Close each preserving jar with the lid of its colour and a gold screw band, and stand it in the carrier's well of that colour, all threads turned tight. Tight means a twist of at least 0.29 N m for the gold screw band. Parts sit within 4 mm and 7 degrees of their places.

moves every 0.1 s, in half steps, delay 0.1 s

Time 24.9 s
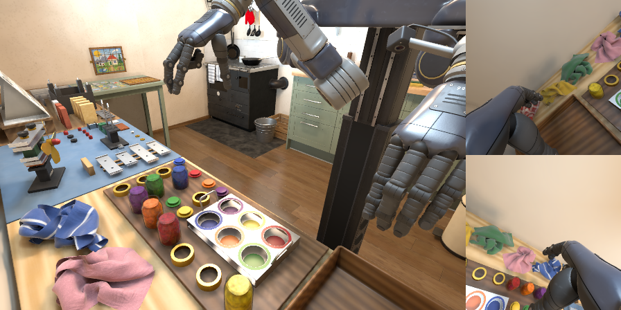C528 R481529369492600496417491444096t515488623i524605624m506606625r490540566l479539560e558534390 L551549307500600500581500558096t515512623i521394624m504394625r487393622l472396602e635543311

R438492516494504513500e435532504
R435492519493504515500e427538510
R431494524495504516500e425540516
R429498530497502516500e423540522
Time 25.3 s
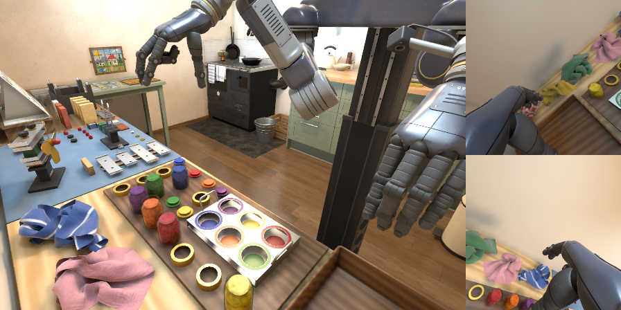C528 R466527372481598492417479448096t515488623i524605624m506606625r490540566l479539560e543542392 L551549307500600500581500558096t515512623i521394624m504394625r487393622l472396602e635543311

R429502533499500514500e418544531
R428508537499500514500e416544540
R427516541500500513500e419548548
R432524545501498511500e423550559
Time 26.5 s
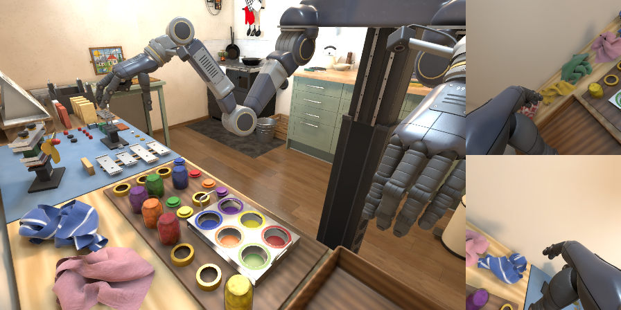C528 R427553407472596496423476441096t515488623i524605624m506606625r490540566l479539560e503572438 L551549307500600500581500558096t515512623i521394624m504394625r487393622l472396602e635543312

R487576598507496488500e502534587
R494574601507498488500e509530580
R500572601509498489500e516526575
R507568599509498489500e521524569
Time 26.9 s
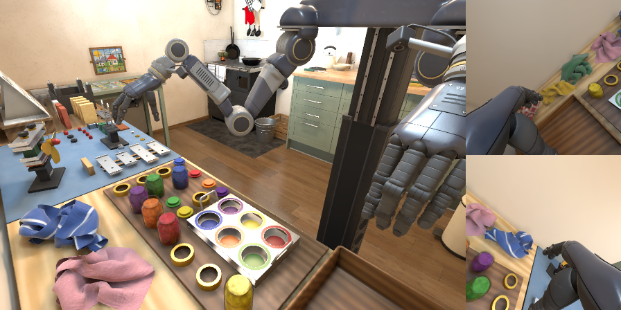C528 R426570429481598502423486438096t515488623i524605624m506606625r490540566l479539560e505579456 L551549307500600500581500558096t515512623i521394624m504394625r487393622l472396602e635543312

R515566595505498488500e526522560
R521562587502498488500e531520554
R525556577502496488500e530518548
R528550570500496490500e531514541
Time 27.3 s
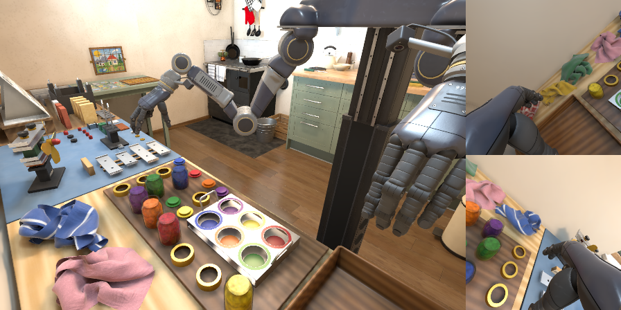C528 R430584448489599504423494436096t515488623i524605624m506606625r490540566l479539560e512584469 L551549308500600500581500558096t515512623i521394624m504394625r487393622l472396602e635543311

R529546562499498492500e532514534
R528542554498500493500e531512528
R527536546498500493500e528510523
R526530537497498495500e524508517
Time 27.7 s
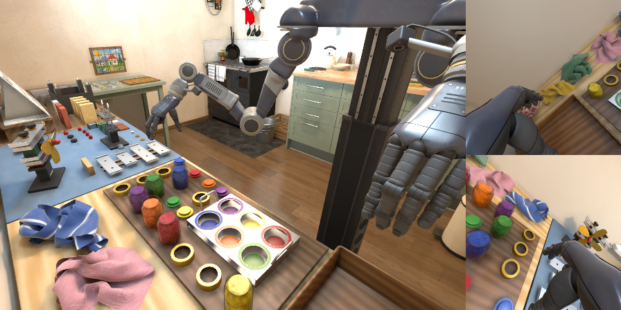C528 R436594461495600503424498435096t515488623i524605624m506606625r490540566l479539560e519586475 L551549308501600500581500558096t515512623i521394624m504394625r487393622l472396602e635543311

R524526530497498495500e523508513
R521520525495500496500e520506511
R518516520497500497500e515504507
R513512516497500497500e511502506
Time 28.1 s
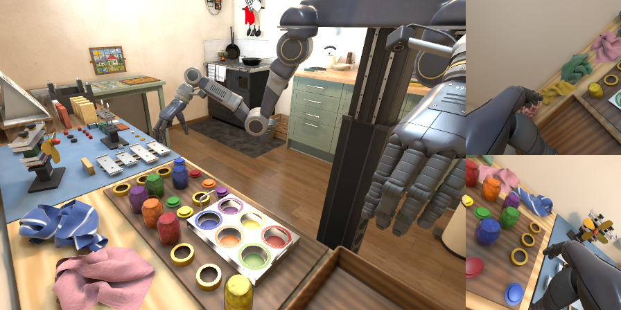C528 R441599466498600500424498435096t515488623i524605624m506606625r490540566l479539560e524588478 L551549308501600500581500558096t515512623i521394624m504394625r487393622l472396602e635543311

R510506510
R505502504
hold
hold
hold
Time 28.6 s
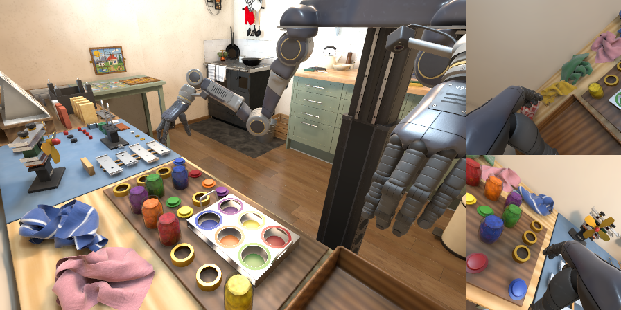C528 R442600467499600499424498435096t515488623i524605624m506606625r490540566l479539560e525588478 L551549307501600500581500558096t515512623i521394624m504394625r487393622l472396602e635543311

hold
R503498503
hold
R502498504
hold
R502498501
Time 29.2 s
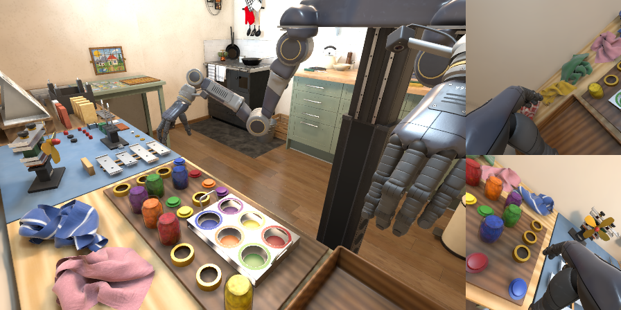C528 R442600467499600499424498435096t515488623i524605624m506606625r490540566l479539560e525588478 L551549307501600500581500558096t515512623i521394624m504394625r487393622l472396602e635543311

hold
R502504501500504500500t500507501i500490501m500492500 L503502503503500503500t500493501i500507501m500508500r500508500l500505503
R502512501500512500500t500512501i500485501m500488500 L502506504506502508500t500489501i500512501m500512500r500512500l500509505
R503528500500528500500t500512501i500486501m500488500 L501514506513506516500t500492501i500509501m500512500r500512500
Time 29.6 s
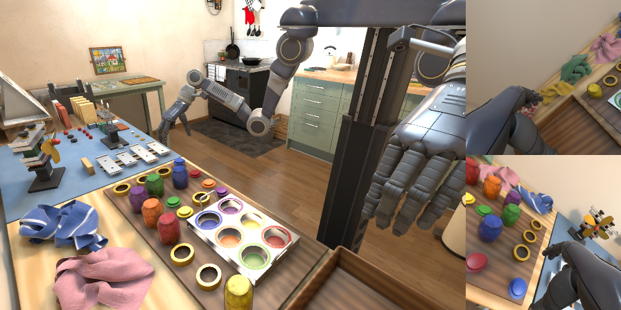C528 R442600467499600499423498437095t515491624i524600625m506602625r490540566l479539560e525588478 L551550308499600501581500558096t515509624i521399625m504398625r488397622l472398604e635544312

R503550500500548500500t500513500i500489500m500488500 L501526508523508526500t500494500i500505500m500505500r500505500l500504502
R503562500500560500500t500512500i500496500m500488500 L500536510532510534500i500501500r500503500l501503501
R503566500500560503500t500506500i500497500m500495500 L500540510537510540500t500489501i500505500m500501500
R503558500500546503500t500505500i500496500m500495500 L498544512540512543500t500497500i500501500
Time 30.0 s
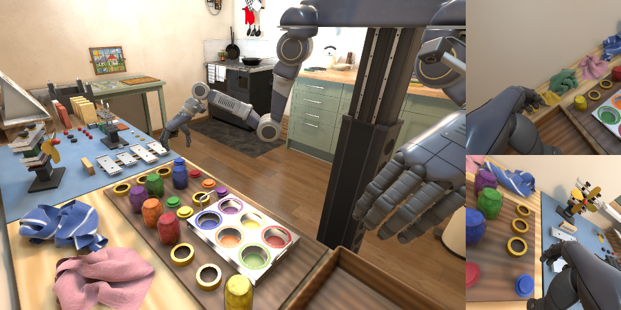C528 R442614467498600499403498474064t515508624i524587626m506586625r490540566l479539560e538593470 L549557311475594525585509553078t515499624i521407626m504406625r488406622l473406607e640565326

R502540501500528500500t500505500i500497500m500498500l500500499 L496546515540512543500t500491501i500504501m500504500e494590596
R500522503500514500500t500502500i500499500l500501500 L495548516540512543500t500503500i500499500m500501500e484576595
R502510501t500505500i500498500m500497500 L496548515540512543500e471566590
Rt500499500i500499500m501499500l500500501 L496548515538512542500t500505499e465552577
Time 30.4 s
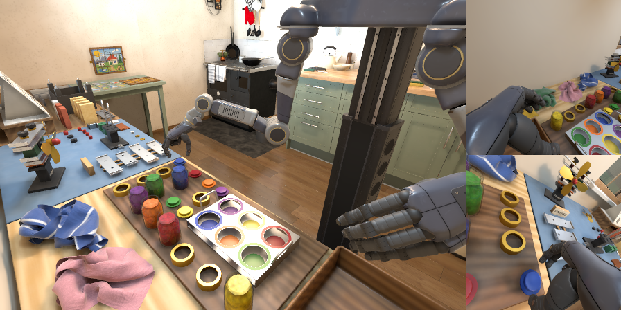C528 R443620467498600499401498488058t515511624i524584626m506584625r490540566l479539560e542593468 L547567315451568554584521549073t515496625i521408626m504408625r488407622l473406607e636582347

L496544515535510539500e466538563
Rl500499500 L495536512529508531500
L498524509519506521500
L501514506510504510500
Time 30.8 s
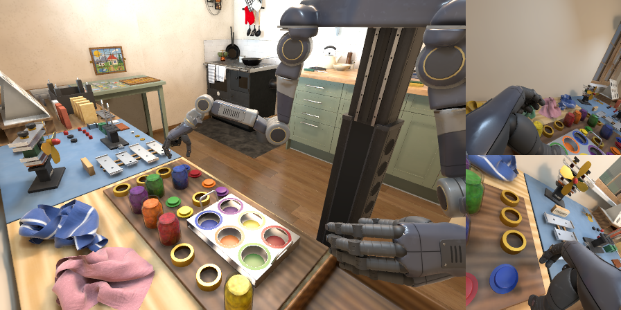C528 R443620467498600500401498488058t515511624i524583626m507583625r490540566l478539560e542593468 L546574317442543569581530550076t515498624i521408626m504408625r488407622l473406607e631588357

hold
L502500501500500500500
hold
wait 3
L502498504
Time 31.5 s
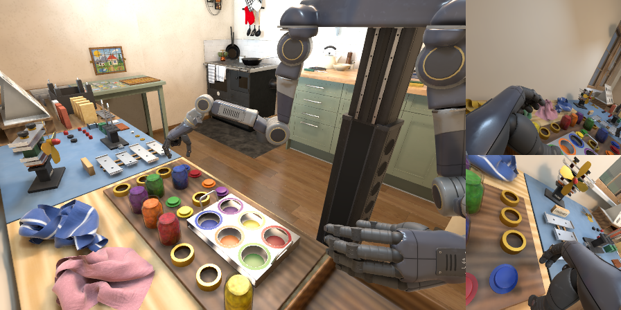C528 R443620467498600500401498488058t515510624i524583626m507583625r490540566l478539560e542593468 L546575318441539571581531550076t515499624i521408626m504408625r488407622l473406607e629589359

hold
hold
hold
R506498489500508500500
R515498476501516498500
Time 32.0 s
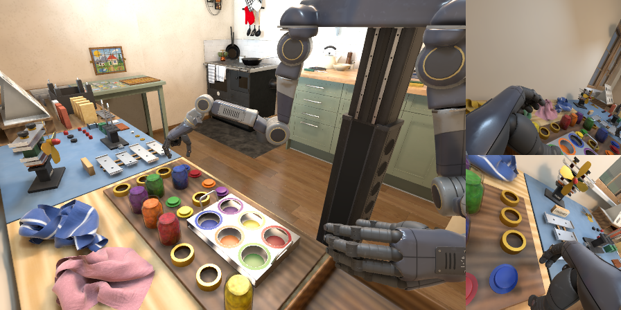C528 R443620467498600500401498488058t515510624i524583626m507583625r490540566l478539560e542593468 L546574318442539571581531550076t515499624i521408626m504408625r488407622l473406607e629589359

R524500458501526498500
R530500444500534500500
R526498452500528500500
R520498470500520500500
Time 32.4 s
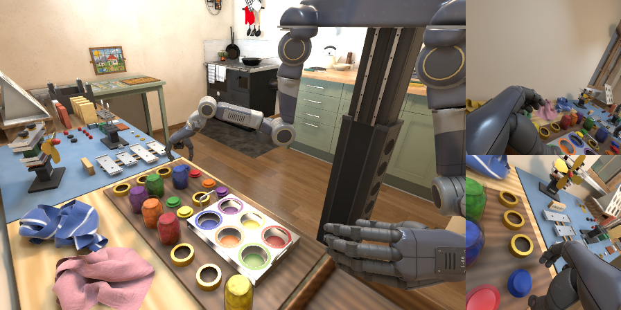C528 R448620457499600500400499509058t515510624i524583626m507583625r490540566l478539560e548594466 L546574318442539571581531550076t515499624i521408626m504408625r488407622l473406607e629589359

R509500486
hold
hold
hold
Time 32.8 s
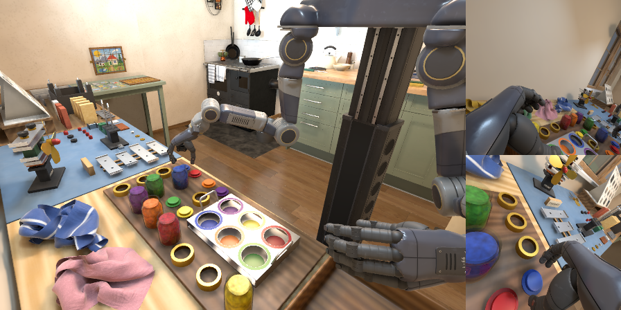C528 R449620454499600501401499515058t515510624i524583626m507583625r490540566l478539560e549594465 L546574318442539571581531550076t515499624i521408626m504408625r488407622l473406607e629589359

Rt500497500i500503500m500503500
R502504501499500502500
R502508501
R503510503
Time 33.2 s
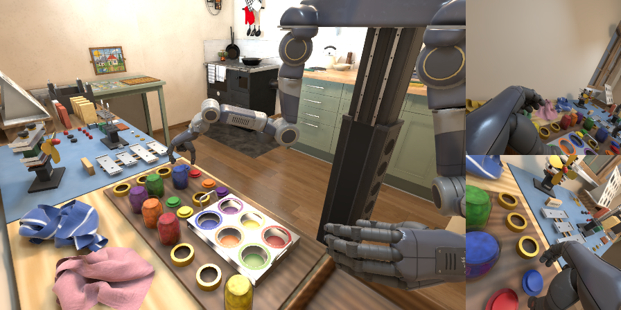C528 R449621454498600500401498515063t515508624i524586626m507586625r490540566l478539560e549594465 L546574318442539571581531550076t515499624i521408626m504408625r488407622l473406607e629589359

R500510503
R500510503
R502510501
R502510501
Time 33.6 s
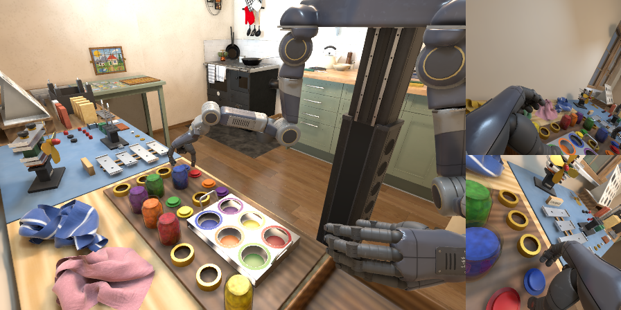C528 R449623454498600500401498515063t515508624i524586626m507586625r490540566l478539560e550594465 L546574318442539571581531550076t515499624i521408626m504408625r488407622l473406607e629589359

R502510501
R502508501
R502508501
R502510501
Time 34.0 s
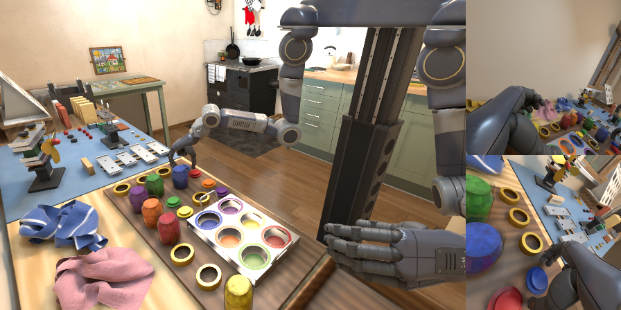C528 R449625454498600500401498515063t515508624i524586626m507586625r490540566l478539560e551594465 L546574318442539571581531550076t515499624i521408626m504408625r488407622l473406607e629589359

R502510501
R502510501
R502508501
R500508500
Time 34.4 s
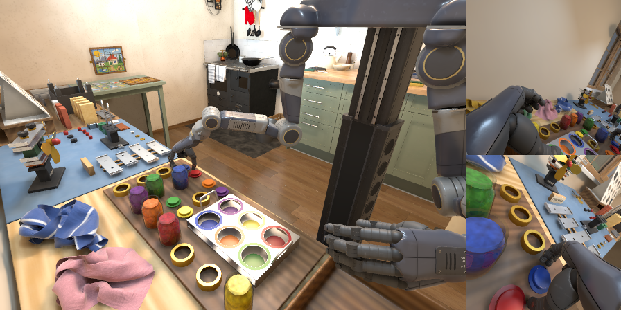C528 R449627454498600500401498515064t515508624i524586626m507586625r490540566l478539560e551594465 L546574318442539571581531550076t515499624i521408626m504408625r488407622l473406607e629589359

R502500501
hold
hold
hold
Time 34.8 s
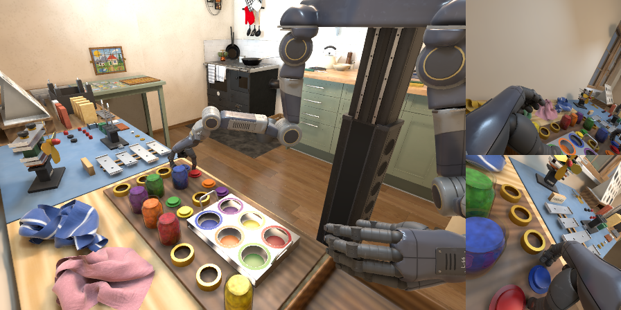C528 R450627454498600500401498515064t515507624i524586626m507586625r490540566l478539560e551594465 L546574318442539571581531550076t515499624i521408626m504408625r488407622l473406607e629589359

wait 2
R499502502t500509500i500493500m500492500
R497504503t500513500i500489500m500488500
Ri500489500m500489500
Rt500504500i500500499m499499500
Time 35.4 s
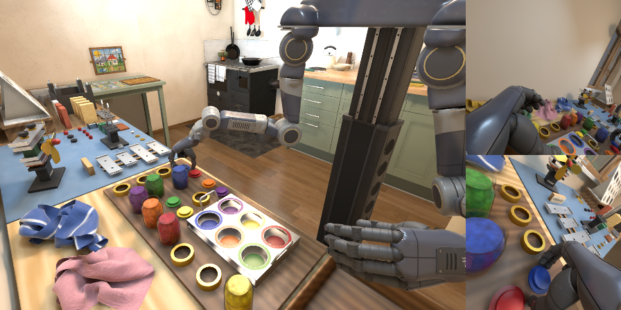C528 R449627454498600500401498515048t515514625i524576626m507576625r490540566l478539560e551594465 L546574318441539571581531550076t515499624i521408626m504408625r488407622l473406607e629589359

Rt501509499i500498499m499498499r500500498l501501498
Rt501511498i499497499m500496498r500500497
Rt501512499m500495499r500500497l501501497
Ri500496500m500495499r500500497l501500497
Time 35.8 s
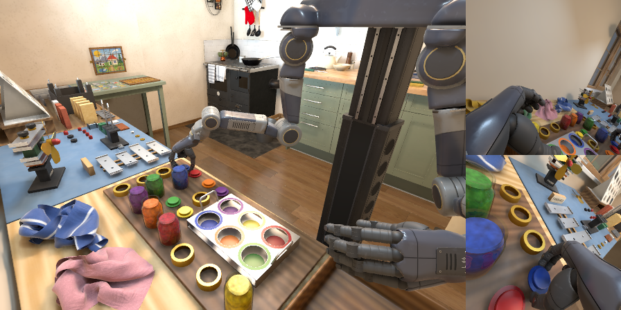C528 R449627454499600500401499515045t515516624i524576625m506576625r490540564l479540558e551594465 L546574318441539571581531550076t515499624i521408626m504408625r488407622l473406607e629589359

Rt500510499i500496500r500500497
R499502502t500511499m500495499r500500497l500500498
R500492503r500500497l500500498
R502478501l500500498
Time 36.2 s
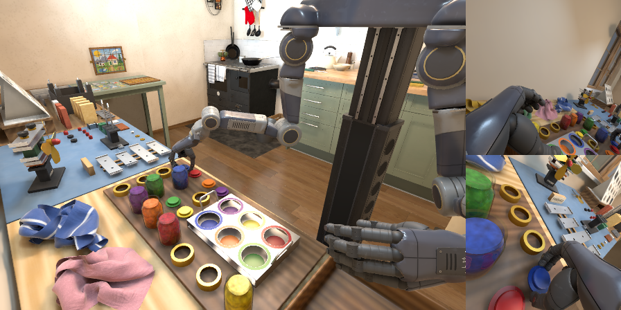C528 R449627454499600500401499515044t515516624i524575625m506575625r490540560l479540555e551594465 L546574318441539571581531550076t515499624i521408626m504408625r488407622l473406607e629589359

R502454494502492501500i499495499m500494499r500501497l500501498
R503434484502478501500
R504418467500458500500
R505412453500438500500r500501499l500501498
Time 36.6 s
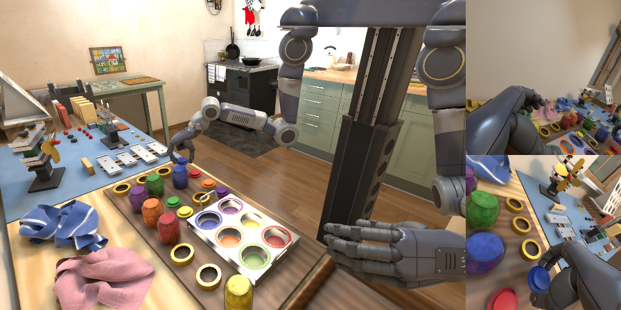C528 R450613450498600500400498498044t515516624i524575625m506575625r490541557l478541553e546594466 L546574318442539571581531550076t515499624i521408626m504408625r488407622l473406607e629589359

R507418441500424500500
R506430435500416500500
R506450433498412499500i500496500r499501499
R506470433498414499500
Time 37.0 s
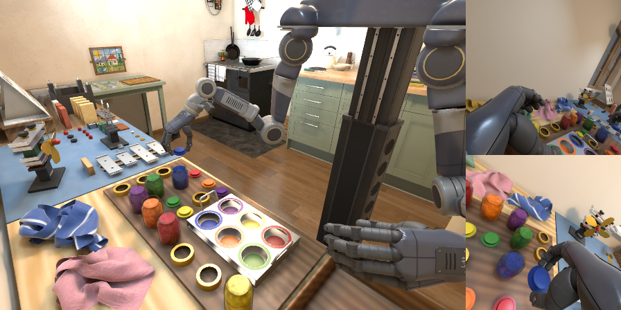C528 R451598436498600500420498440044t515516624i524575625m506575625r490542557l478541551e532592469 L546574318441539571581531550076t515499624i521408626m504408625r488407622l473406607e629589359

R506486443498424499500
R506496455498440499500e453482513
R504498473500462500500
R502498488500482500500
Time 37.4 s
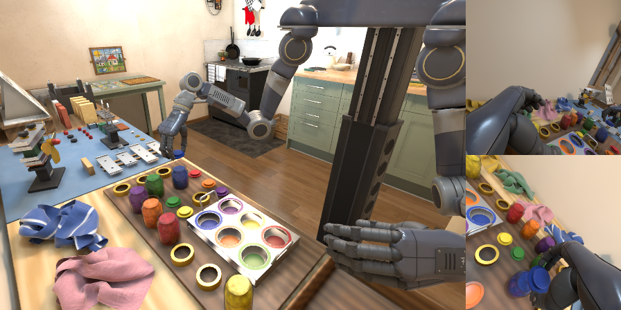C528 R452597426499600499454499411044t515516624i524575626m506575625r490542556l478541551e522588471 L546574318442539571581531550076t515499624i521408626m504408625r488407622l473406607e629589359

hold
R503500500
hold
hold
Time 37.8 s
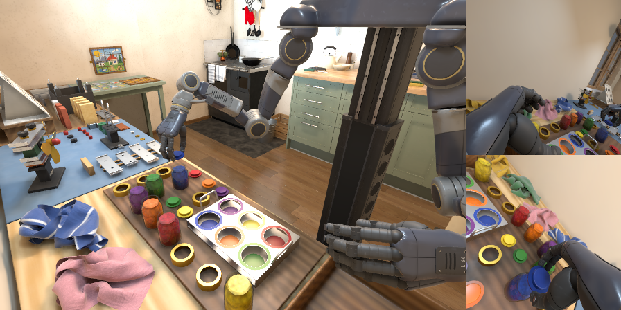C528 R452597425499600499457499410044t515516624i524575626m506575625r490542556l478541551e521588471 L546574318442539571581531550076t515499624i521408626m504408625r488407622l473406607e629589359

R502516504497500500500
R502534504
R502536504
R503530503
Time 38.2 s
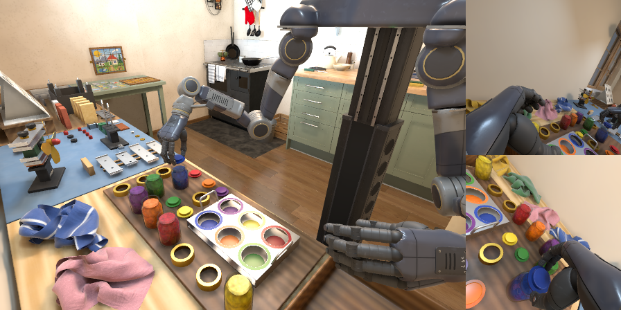C528 R452602425499600498457498410044t515516624i524575626m506575625r490542556l478541551e524589471 L546574318442539571581531550076t515499624i521408626m504408625r488407622l473406607e629589359

R502524501
R502518501
R502512501
R502506501
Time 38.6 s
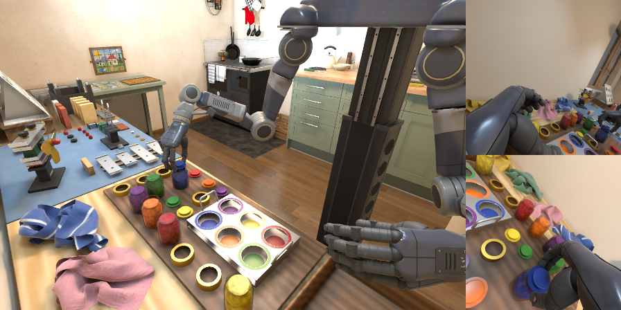C528 R452607425499600498457498410044t515516624i524575626m506575625r490542556l478541551e526590470 L546574318442539571581531550076t515499624i521408626m504408625r488407622l473406607e629589359

R502502501
hold
hold
hold
hold
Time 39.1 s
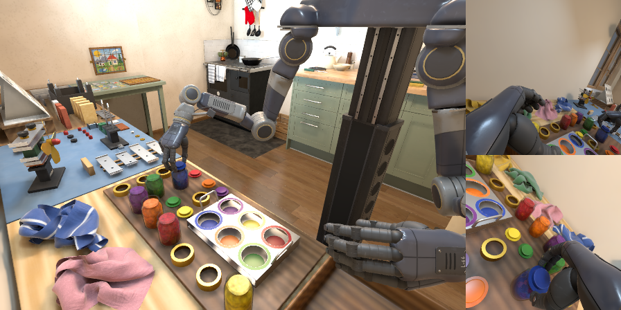C528 R452607425499600498457498410044t515516624i524575626m506575625r490542556l478541551e527590470 L546574318442539571581531550076t515499624i521408626m504408625r488407622l473406607e629589359

R500500500
hold
hold
Rt501508499i499497499m500496499r500501500
Rt500503500i500499500m500499500
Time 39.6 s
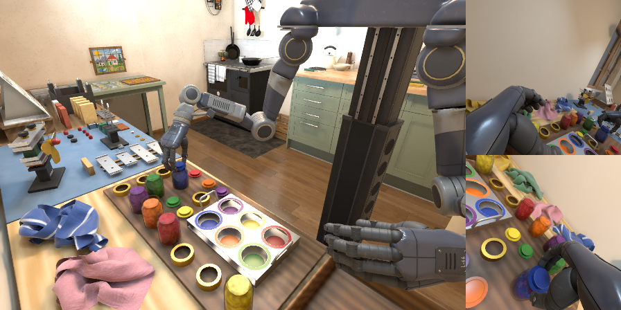C528 R452607425499600498457498410044t515516624i524575625m506575625r490542556l478541551e527590470 L546574318442539571581531550076t515499624i521408626m504408625r488407622l473406607e629589359

R502498501t500499500i500501500m500501500r500499500
R502496501t500498500i500502500m500502500r500499500
R502492501t500497500i500504500m500503500
R499484504500498500500t500499500i500501500m500501500
